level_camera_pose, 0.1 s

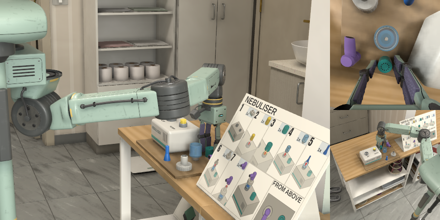R 159 586 1701, 0 100 0, -58 0 81, 45. Camera 624, 0 26 97, 100 -2 0
R540647675500600500442500581045

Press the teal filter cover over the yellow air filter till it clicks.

R540647675500600500442500581021
